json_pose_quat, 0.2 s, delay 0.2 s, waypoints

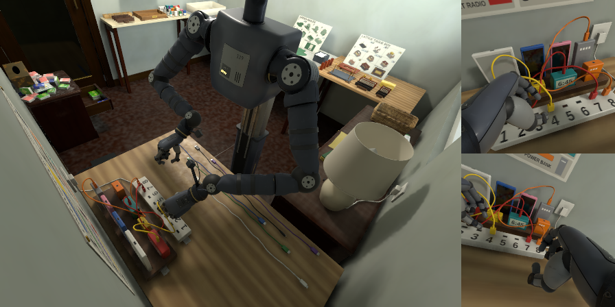R 395 -61 119, 30 21 -93, 93 -28 23, 13, tips 17 27 106, 17 67 108, 6 43 75, -10 40 66, -22 39 60. L 507 83 90, 13 -53 -84, -99 -2 -13, 15, tips 15 -26 125, 15 -69 125, 6 -43 74, -10 -40 66, -21 -40 59. Base. Camera 708 497 856, -56 -42 -72, -69 71 12
{"right": {"position": [0.395, -0.061, 0.119], "rotation": [0.008, 0.780, 0.598, 0.184], "gripper": 0.013, "thumb": [0.017, 0.027, 0.106], "index": [0.017, 0.067, 0.108], "middle": [0.006, 0.043, 0.075], "ring": [-0.010, 0.040, 0.066], "little": [-0.022, 0.039, 0.060]}, "left": {"position": [0.507, 0.083, 0.090], "rotation": [0.148, 0.673, -0.683, 0.244], "gripper": 0.015, "thumb": [0.015, -0.026, 0.125], "index": [0.015, -0.069, 0.125], "middle": [0.006, -0.043, 0.074], "ring": [-0.010, -0.040, 0.066], "little": [-0.021, -0.040, 0.059]}, "base": [0.000, 0.000, 0.000]}

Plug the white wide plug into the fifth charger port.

{"right": {"position": [0.364, -0.043, 0.109], "rotation": [0.002, 0.756, 0.645, 0.108], "thumb": [0.017, 0.026, 0.106], "ring": [-0.010, 0.040, 0.067], "little": [-0.021, 0.039, 0.060]}, "left": {"position": [0.479, 0.098, 0.140], "rotation": [0.189, 0.708, -0.645, 0.216], "index": [0.015, -0.068, 0.125], "middle": [0.006, -0.043, 0.075], "little": [-0.021, -0.040, 0.058]}, "base": [0.000, 0.000, 0.001]}
